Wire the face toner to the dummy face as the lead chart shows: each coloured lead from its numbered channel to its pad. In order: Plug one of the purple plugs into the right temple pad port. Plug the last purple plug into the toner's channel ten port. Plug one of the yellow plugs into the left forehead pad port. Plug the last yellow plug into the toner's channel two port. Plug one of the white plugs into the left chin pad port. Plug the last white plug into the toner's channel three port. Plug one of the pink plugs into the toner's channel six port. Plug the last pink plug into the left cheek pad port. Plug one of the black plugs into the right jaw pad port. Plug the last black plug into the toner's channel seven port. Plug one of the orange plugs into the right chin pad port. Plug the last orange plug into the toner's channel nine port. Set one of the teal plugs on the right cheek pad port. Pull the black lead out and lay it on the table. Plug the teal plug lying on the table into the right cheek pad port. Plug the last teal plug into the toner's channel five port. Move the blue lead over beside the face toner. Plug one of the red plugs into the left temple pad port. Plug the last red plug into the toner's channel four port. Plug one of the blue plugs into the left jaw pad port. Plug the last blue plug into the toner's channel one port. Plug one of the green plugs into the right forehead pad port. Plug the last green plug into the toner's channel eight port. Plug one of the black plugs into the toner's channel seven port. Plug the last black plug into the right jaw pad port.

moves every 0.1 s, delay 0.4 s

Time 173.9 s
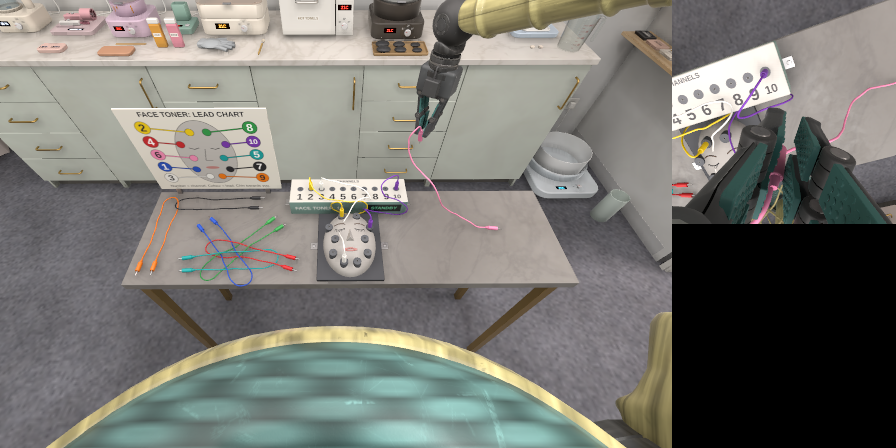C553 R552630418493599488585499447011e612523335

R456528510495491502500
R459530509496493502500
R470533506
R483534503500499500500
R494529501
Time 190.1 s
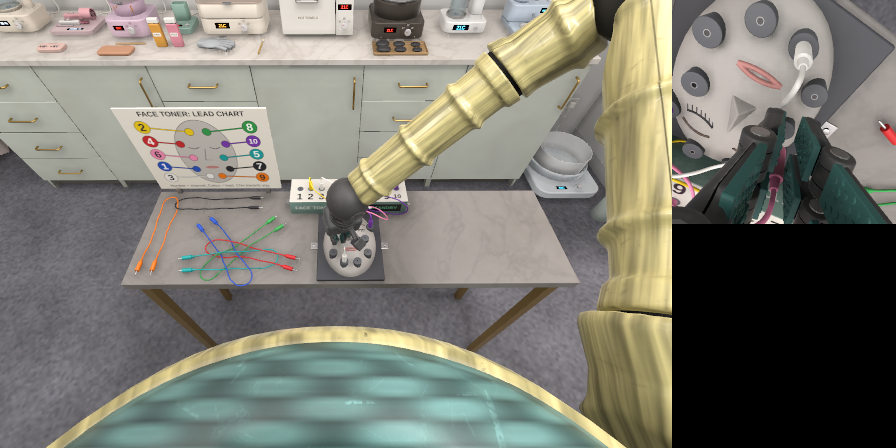C553 R500677369492595531403500475011e585533351

hold
R500503500
R500506500
R501509499
R501509499
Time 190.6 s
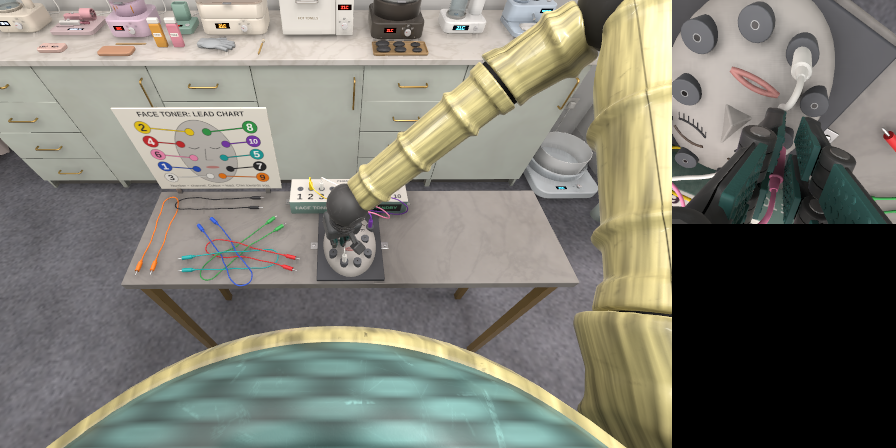C553 R500680369492594532403500475011e585537352

R501511499
R500510500
R500506500
R500502500
R500499500
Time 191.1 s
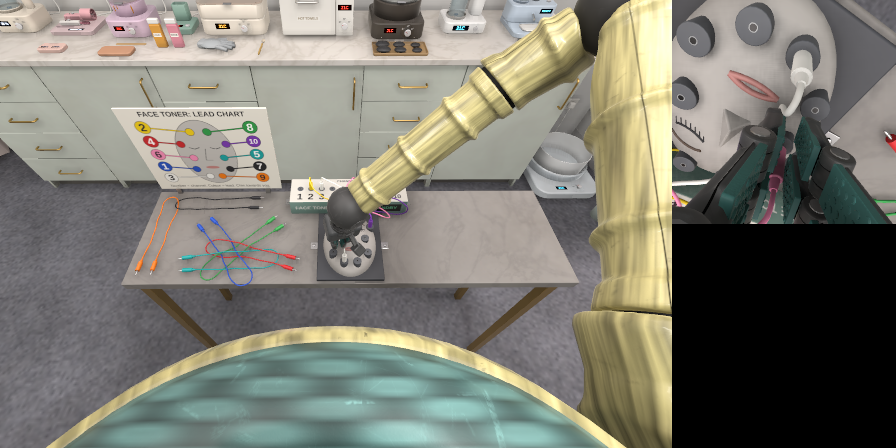C553 R500682369491594533403500475011e585539353

R500498500
hold
hold
R500501500
R500503500
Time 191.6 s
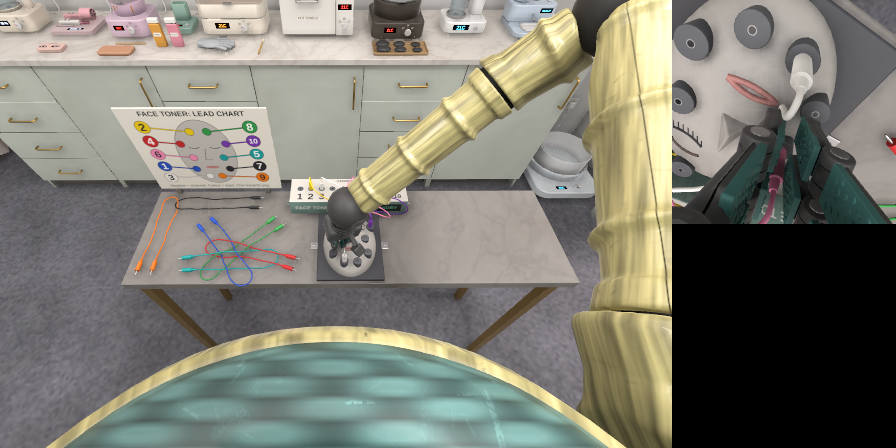C553 R500682369492595531403500475011e585539353

hold
R500503500500500500510
R500503500499500500509
hold
R500501500500500500500
R500498500
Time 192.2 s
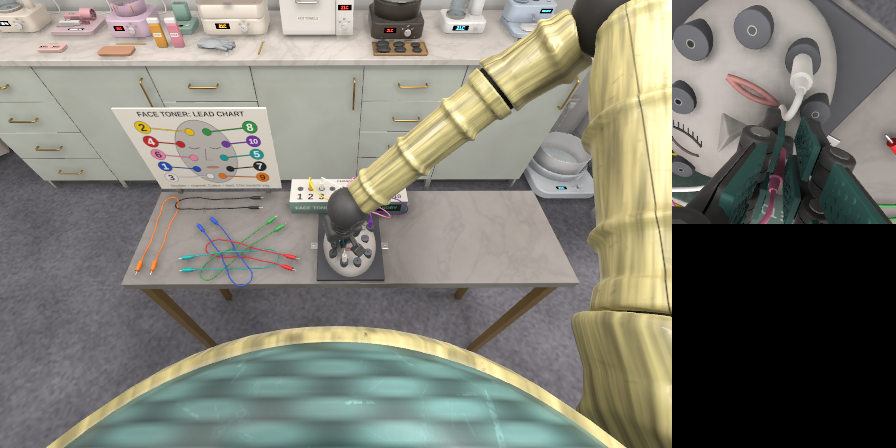C553 R500683369492594532403500475011e585540353

R501485497
R502471494500499500500
R504461493497495499500e506461484
R506459494493491497540e503452480
R508464497491488496540
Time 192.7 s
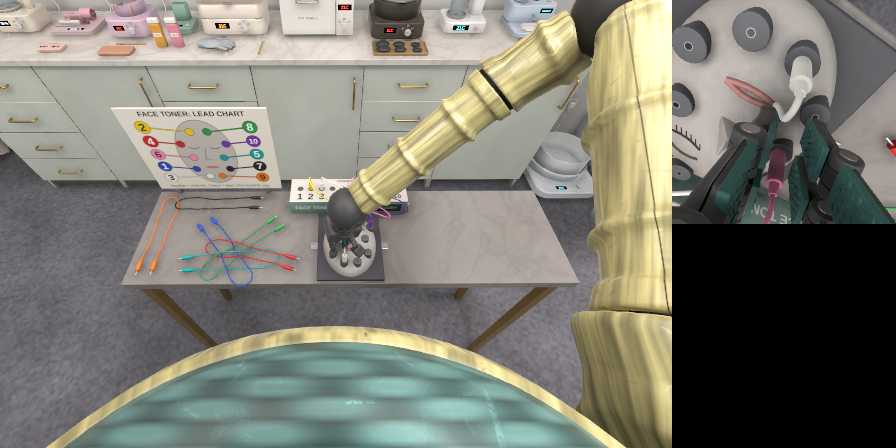C553 R500682368492595531403500475020e586538352

R508472499490487496540
R507477500489486495540e503477487
R507480501489485494536e509491492
R507482501489485494500e514500495
R507482500490485494500e513503497
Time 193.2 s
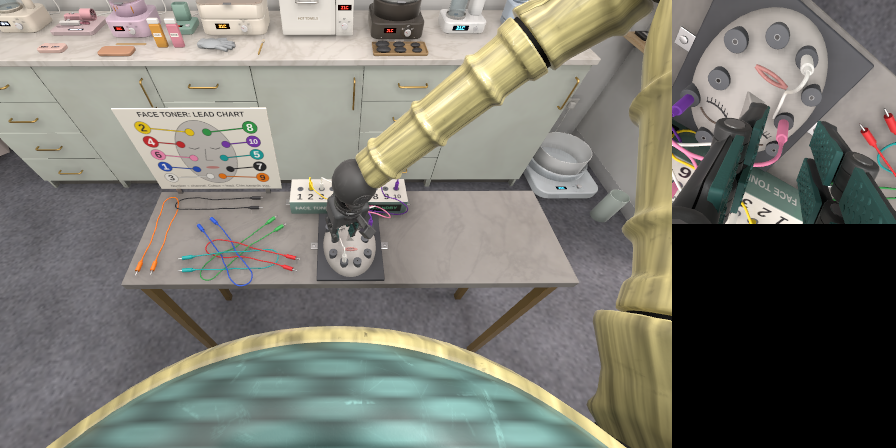C553 R503665366492597523407500464046e587519344

R506482500491485493500e508504500
R506483500491485492500e502503501
R506483500491486491500e497502502
R507483500492486491500
R507483500492485491500
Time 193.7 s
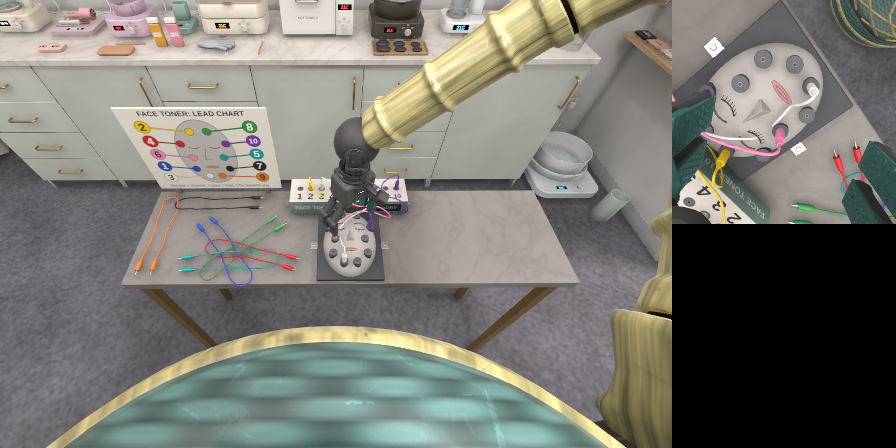C553 R507652366499600501422500438100e593514339

R507484500493485490500
R505484500494486490500
R505484500494486489500e482494502
R505485500495485489500e481494502
R506485499496485489500e480491500
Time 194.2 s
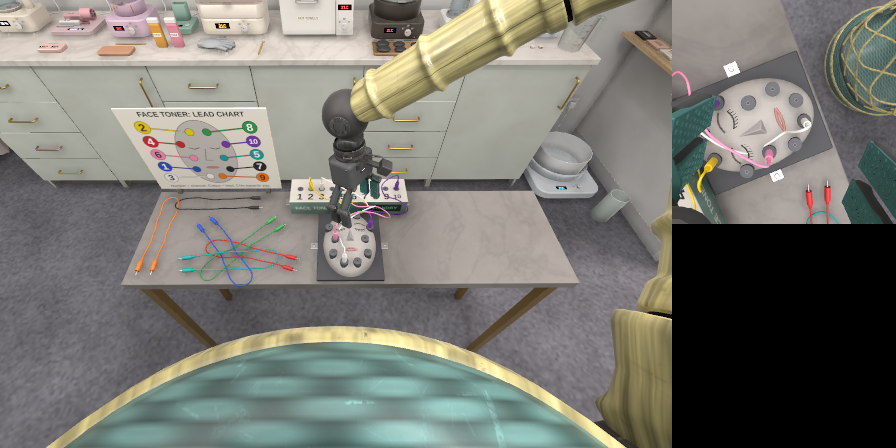C553 R512643366517598488442500419100e590513340

R507485498496486489500
R506485498496486488500
R506486498497485488500
R505486498498485488500
R506486497499486488500e479488496
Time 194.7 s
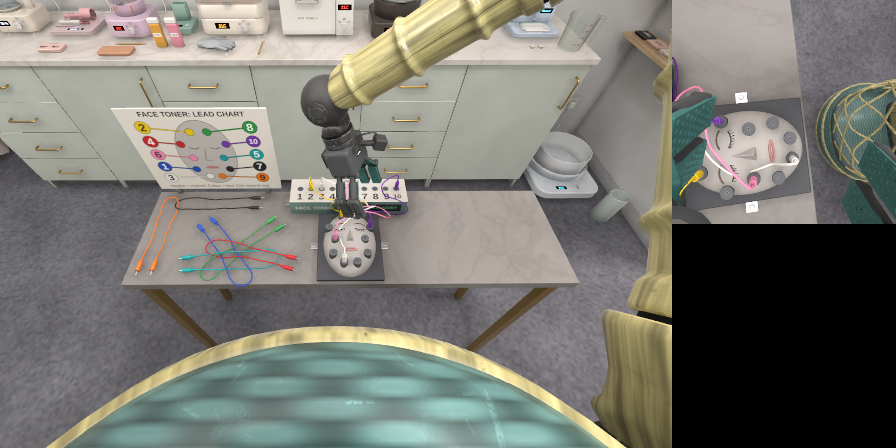C553 R515635366537592486464500407100e582509340

R506486497500486489500e481489495
R507487497500486489500e480487494
R507487496500486488500e478486493
R506487495501485488500e478486491
R506487495502485488500e479486490
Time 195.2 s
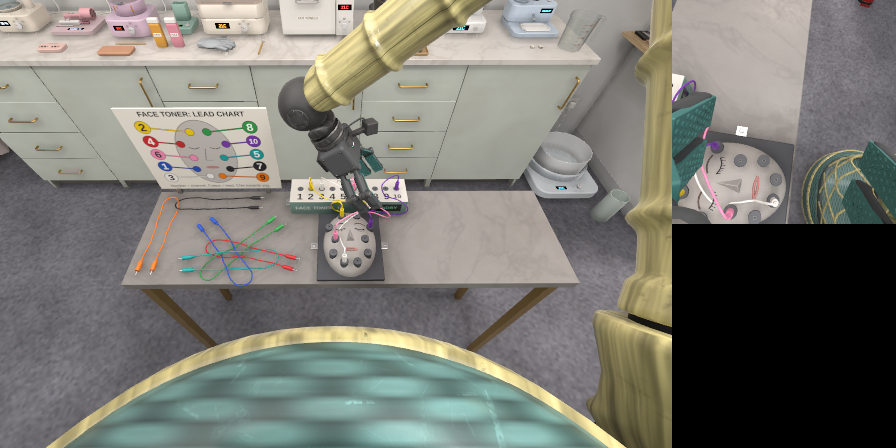C553 R518627364558581494490500400100e571503338

R507487495503486488500e479486490
R508488495503486489500
R508489494503486489500
R508488493504486489500
R510487492505485490500e483486487
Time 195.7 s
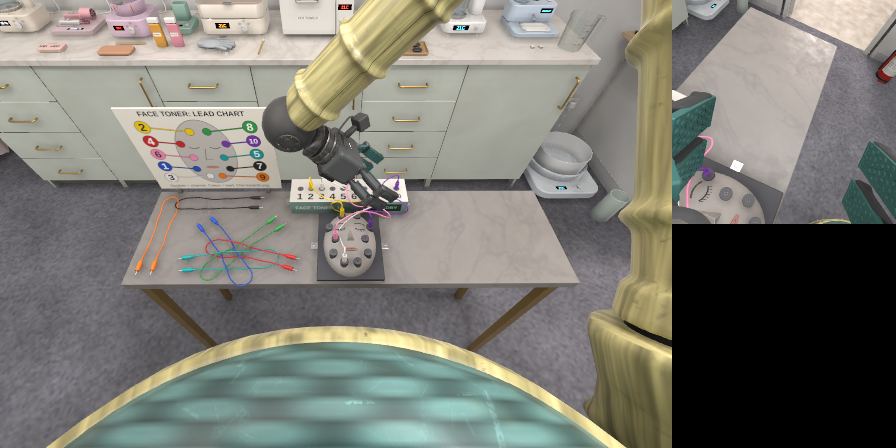C553 R522619362574565516521500402100e558493333

R512486491505486490500e488486487
R517485490505488491500e492485485
R520485489505490493500e498484484
R516485491503494496500e505486485
R509486495501498498500e508489488
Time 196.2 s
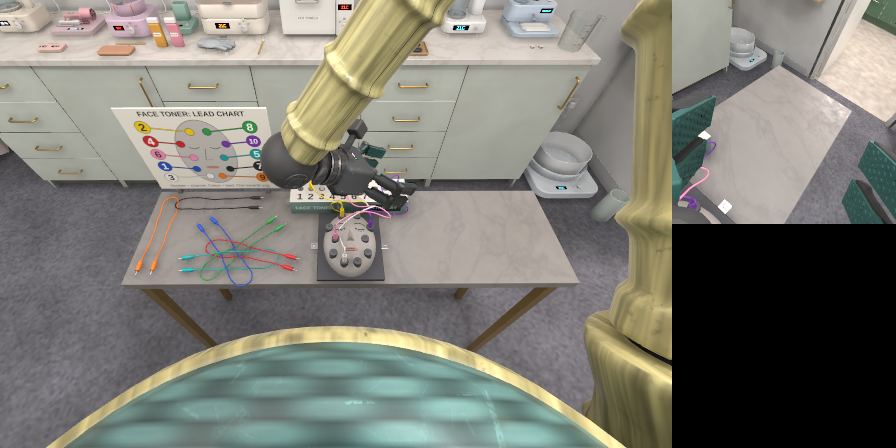C553 R528613358578547541547500412100e549486326

R504492498
R501498500
R500500500
hold
hold
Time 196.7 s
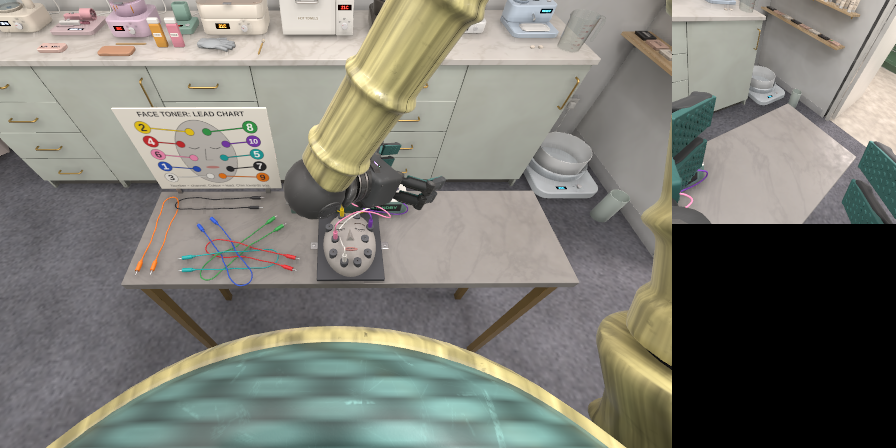C553 R535605354576538554558500418100e550479319

hold
B500500499
B500500494
B500500487
B500500480
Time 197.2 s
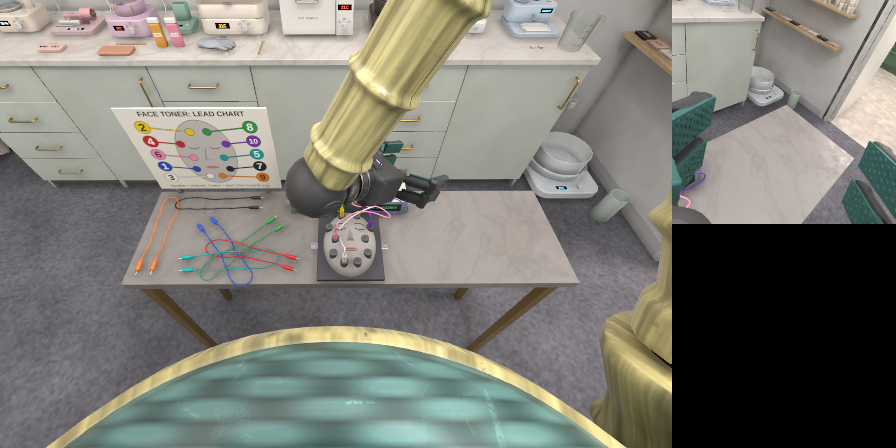C553 R535605354576538553557500418100e550479319

B500500473
R501500500 B500500466
B500500460
B500500453
B500500447
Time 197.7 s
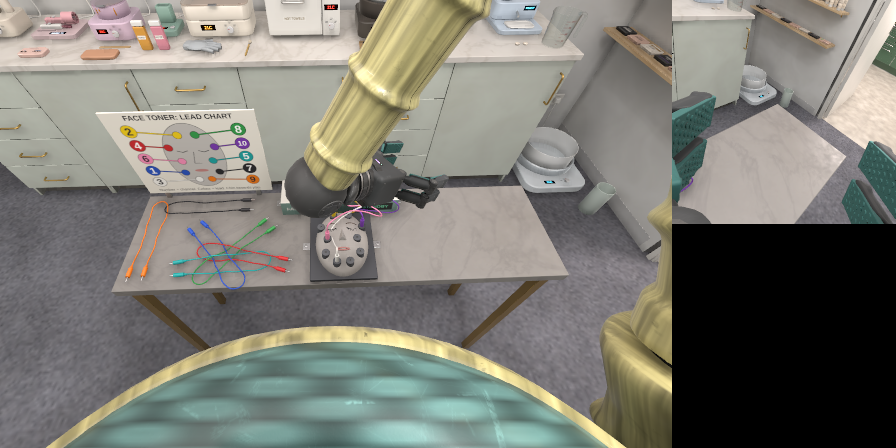C553 R535605354576538553557500418100e549479320

R501499499 B500500443
B500500438
B500500433
B500500429
B500500425
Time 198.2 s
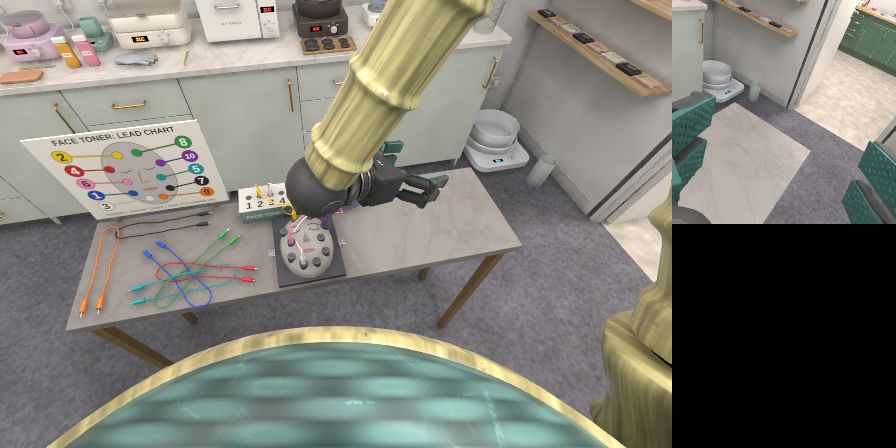C553 R535605354576538553557500418100e551479319

B500500422
R500500499 B500500420
B500500418
B500500417
R500500500 B500500416
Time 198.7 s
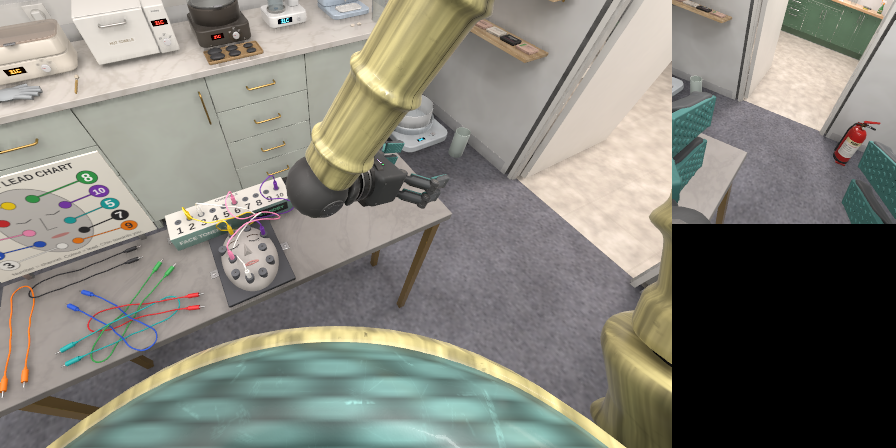C553 R536605354576538553557500418100e548479320

B500500416
B500500417
B500500418
B500500420
B500500422
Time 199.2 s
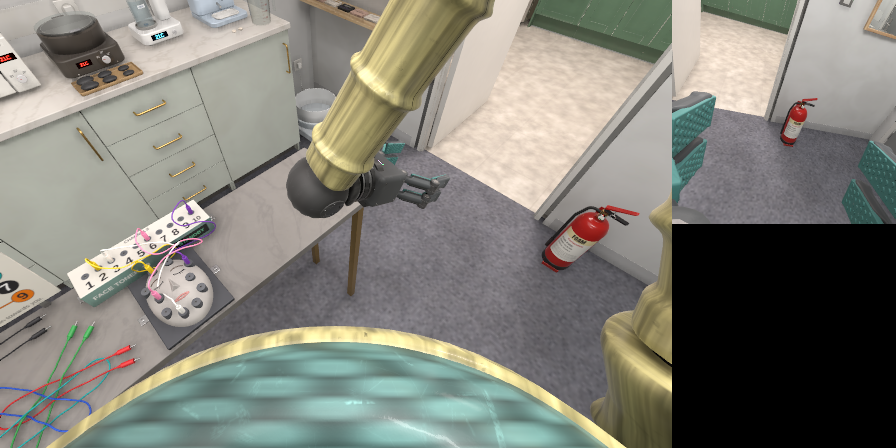C553 R536605354576538553557500418100e551479319

B500500425
B500500428
B500500432
B500500436
B500500441
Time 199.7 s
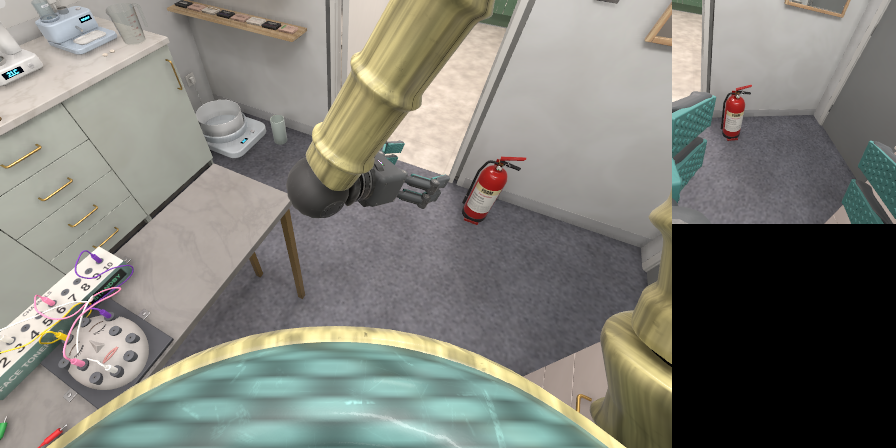C553 R536605354576538553557500418100e551479319

B500500447
B500500453
R498499500 B500500459
B500500465
B500500471
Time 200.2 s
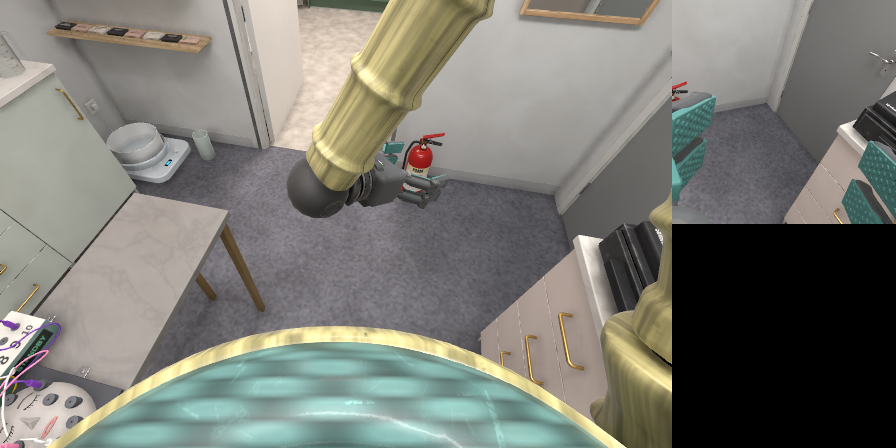C553 R536605354576538553557500418100e549479320

B500501478
R499500500 B500501485
R498500500 B500501492
B498501498
R499500500 B493501500
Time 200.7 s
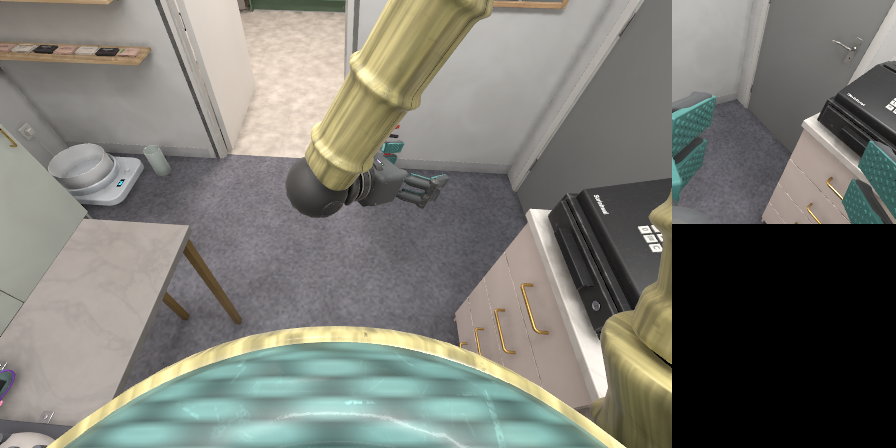C553 R535605354576538553557500418100e550479319

B484500501
B475500502
B467500502
B460500502
B452500503
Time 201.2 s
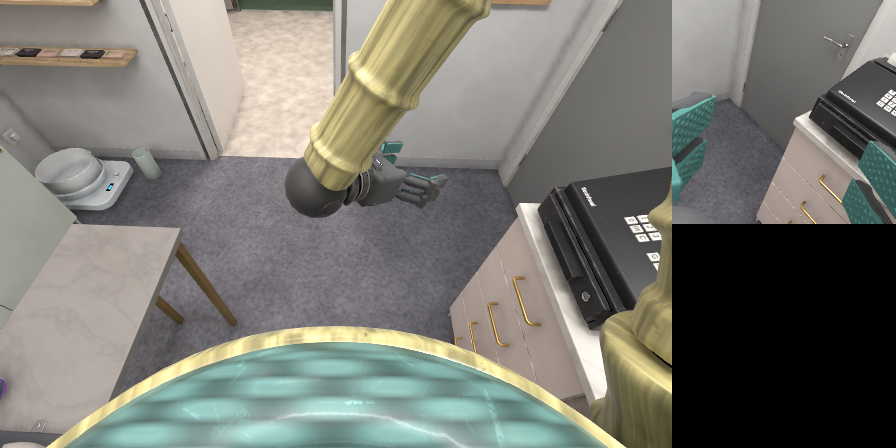C553 R535605354576538553557500418100e550479319

B446500502
B441500502
B436500501
B433500501
B431500500
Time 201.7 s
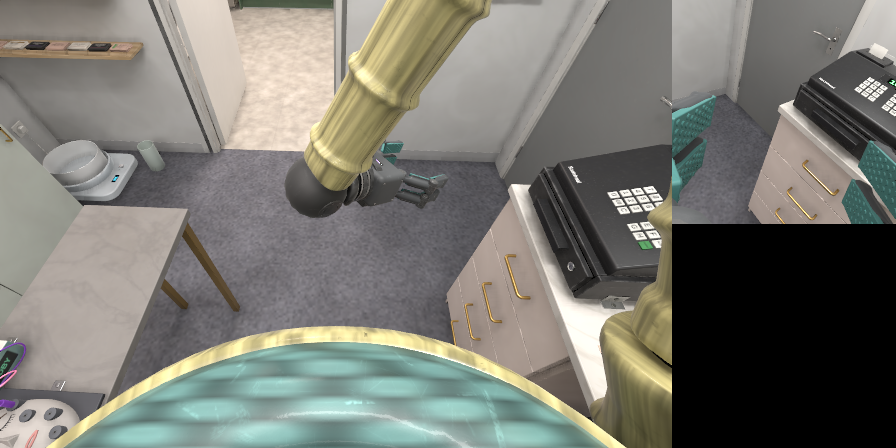C553 R535605354576538553557500418100e550479321

B430500500
B431500500
B432500500
B434500500
B438500500
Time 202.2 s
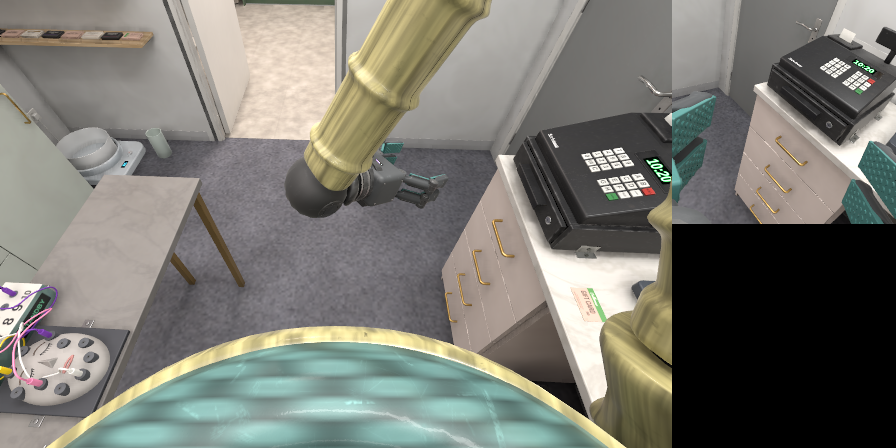C553 R535605354576538553557500418100e550479323

B442500500
B448500500
B455500500
B462500500
B469500500
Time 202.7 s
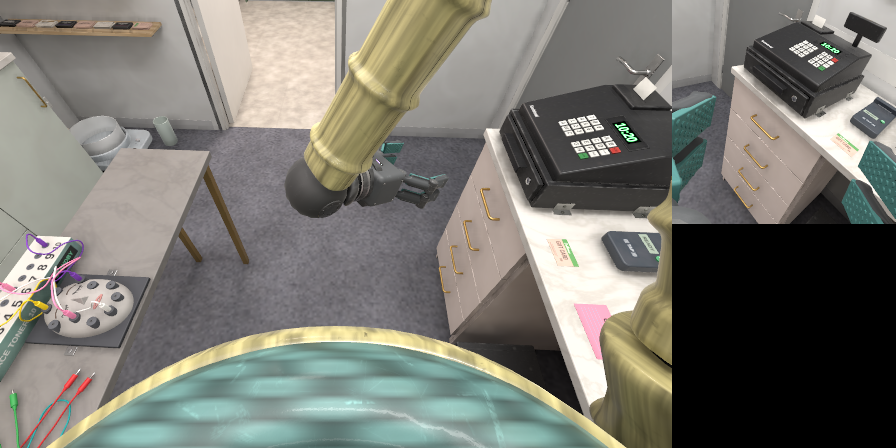C553 R535605354576537553557500418100e550479322

B477500500
B486500500
B495500500
B500500503
B501500509
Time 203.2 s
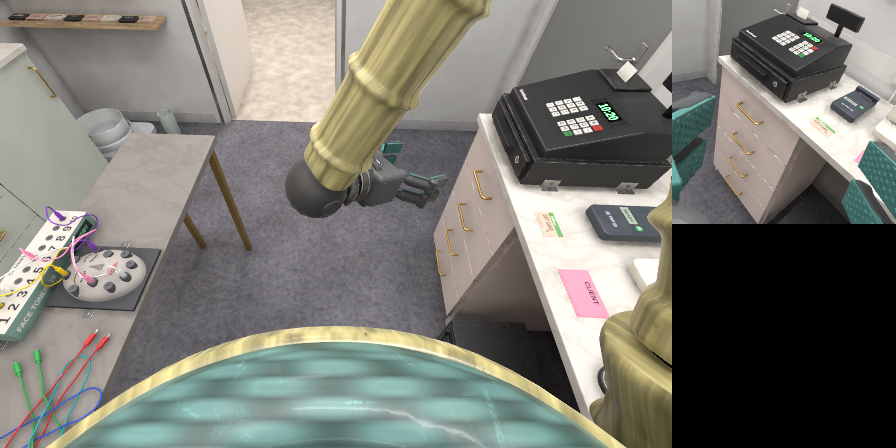C553 R535605354576538553557500418100e550479321

B500500517
B500500524
B501500531
B501500539
R499501502 B500500545
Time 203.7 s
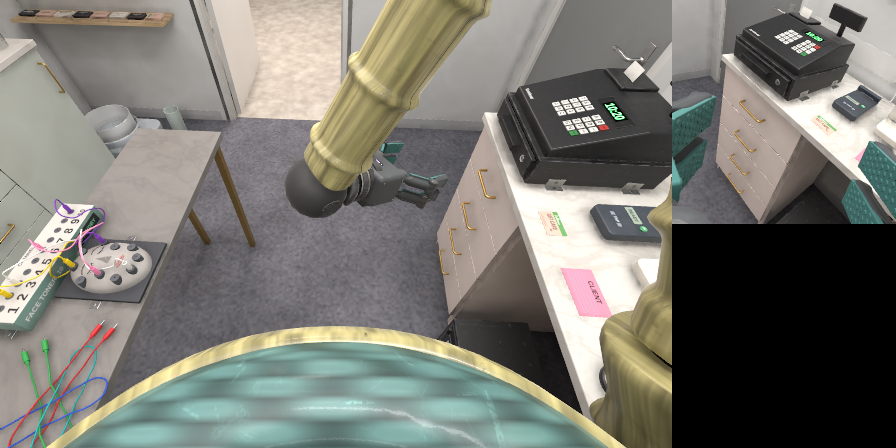C553 R535605354576538553557500418100e551479318

R498500500 B500500551
B500500557
B500500562
B500500567
B500500571
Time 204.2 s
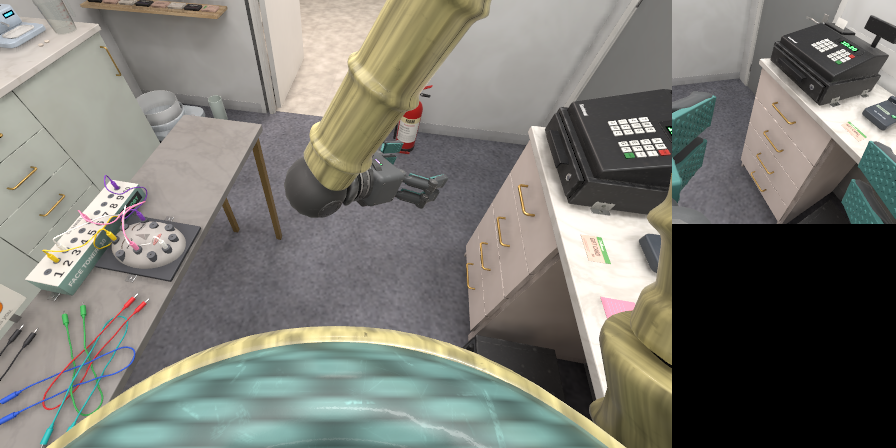C553 R535605354576538553557500418100e552479318

R499499500 B500500574
R498499499500499500500 B500500577
B500500580
R500500500 B500500582
B499500583
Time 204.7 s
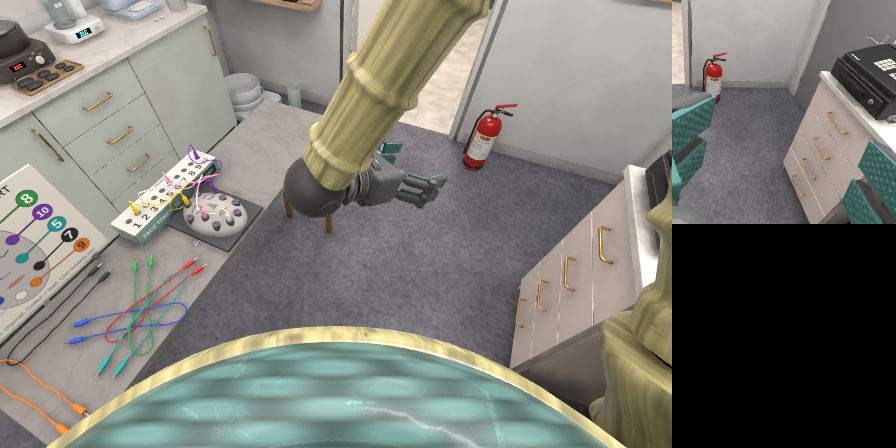C553 R535605354576538553557500418100e550479319

B499500583
B500500583
B500500583
B500500582
B500500579
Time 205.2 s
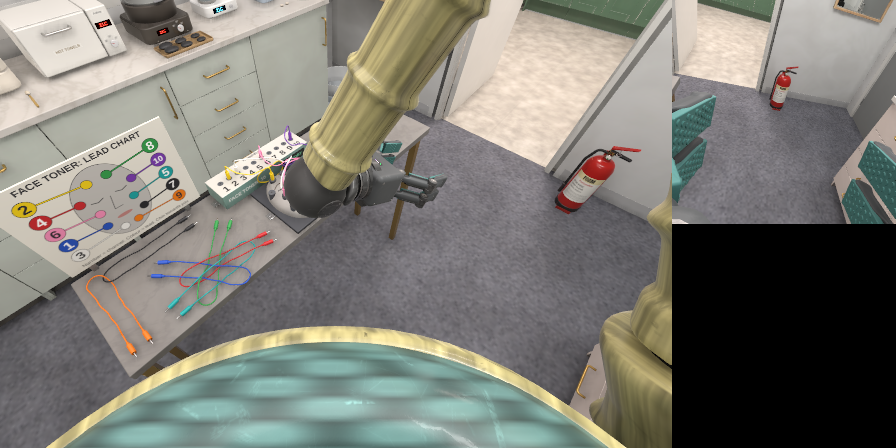C553 R535605354575538554558500419100e553479317

B500500576
B500500573
B500500570
B500500566
B500500561
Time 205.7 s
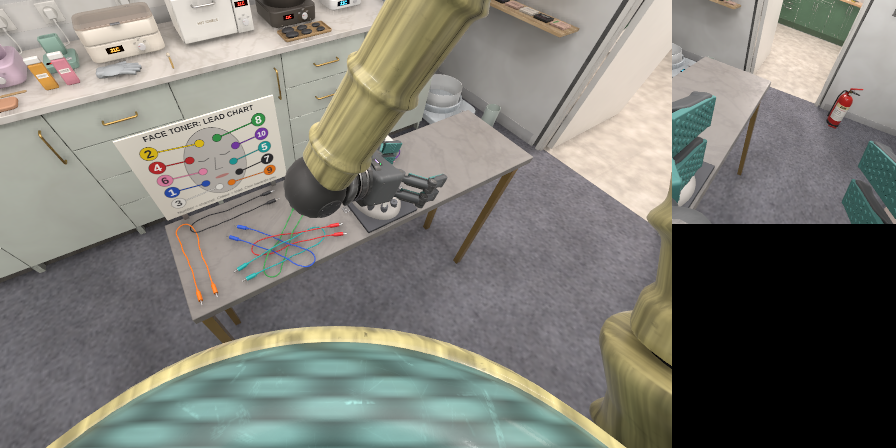C553 R535605354576538554558500418100e550479319

B500500555
B500500549
R501500499 B500500543
B500500537
B500500530
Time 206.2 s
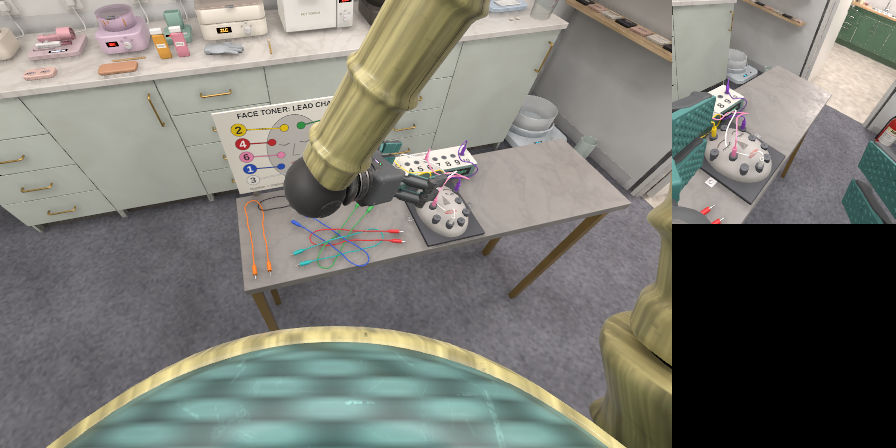C553 R535605354576538554558500418100e552479318

B500500523
R501500500 B500500516
R502500500500501500500 B500500509
hold
hold
